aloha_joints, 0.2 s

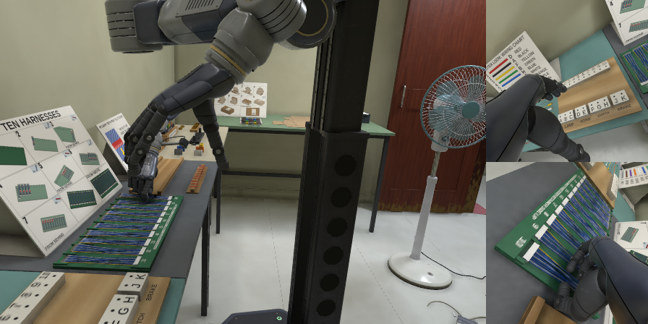R joints 61 59 -122 87 90 -32 -64, 399 -141 2, 10 -2 -99, 15 99 0, 9, tips 18 30 106, 18 62 108, 6 44 67, -10 42 59, -22 41 54. L joints -5 85 91 131 -54 -113 -118, 302 380 274, 0 0 -100, -100 0 0, 96, tips 15 12 123, 21 -106 124, 4 -106 125, -13 -107 122, -28 -104 102. Torso joints 656. Base. Camera 308 833 411, -19 -94 -28, -98 19 4
[-0.092, 1.484, 1.582, 2.281, -0.936, -1.967, -2.060, 1.00, 0.015, 0.012, 0.123, 0.021, -0.106, 0.124, 0.004, -0.106, 0.125, -0.013, -0.107, 0.122, -0.028, -0.104, 0.102, 1.071, 1.029, -2.134, 1.516, 1.576, -0.560, -1.124, 0.09, 0.018, 0.030, 0.106, 0.018, 0.062, 0.108, 0.006, 0.044, 0.067, -0.010, 0.042, 0.059, -0.022, 0.041, 0.054, 0.656, 0.000, 0.000, 0.000]

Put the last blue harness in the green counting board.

[-0.092, 1.484, 1.582, 2.281, -0.936, -1.967, -2.060, 1.00, 0.015, 0.012, 0.123, 0.021, -0.106, 0.124, 0.004, -0.106, 0.125, -0.013, -0.107, 0.122, -0.028, -0.104, 0.102, 1.076, 1.031, -2.146, 1.531, 1.559, -0.552, -1.104, 0.06, 0.018, 0.031, 0.105, 0.019, 0.058, 0.106, 0.006, 0.044, 0.067, -0.010, 0.041, 0.059, -0.021, 0.041, 0.054, 0.656, 0.000, 0.000, 0.000]
